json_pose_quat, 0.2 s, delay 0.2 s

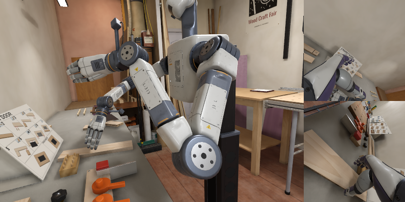R 537 -118 54, 34 -4 -94, 11 99 0, 86, tips 16 -3 125, 21 97 126, 4 99 125, -13 99 122, -28 99 105. L 505 54 428, 26 -96 -4, -95 -26 15, 96, tips 15 12 123, 21 -106 124, 4 -106 125, -13 -107 122, -28 -104 102. Base. Camera 428 682 386, -24 -95 -18, -96 26 -8
{"right": {"position": [0.537, -0.118, 0.054], "rotation": [0.172, 0.053, 0.984, -0.009], "gripper": 0.086, "thumb": [0.016, -0.003, 0.125], "index": [0.021, 0.097, 0.126], "middle": [0.004, 0.099, 0.125], "ring": [-0.013, 0.099, 0.122], "little": [-0.028, 0.099, 0.105]}, "left": {"position": [0.505, 0.054, 0.428], "rotation": [0.461, 0.603, -0.395, 0.517], "gripper": 0.096, "thumb": [0.015, 0.012, 0.123], "index": [0.021, -0.106, 0.124], "middle": [0.004, -0.106, 0.125], "ring": [-0.013, -0.107, 0.122], "little": [-0.028, -0.104, 0.102]}, "base": [0.000, 0.000, 0.000]}

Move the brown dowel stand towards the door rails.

{"right": {"position": [0.558, -0.096, 0.084], "rotation": [0.169, 0.190, 0.967, -0.033], "gripper": 0.075, "thumb": [0.015, 0.003, 0.125], "index": [0.021, 0.093, 0.126], "middle": [0.004, 0.095, 0.125], "ring": [-0.013, 0.095, 0.122], "little": [-0.028, 0.097, 0.106]}, "left": {"position": [0.506, 0.055, 0.428]}}
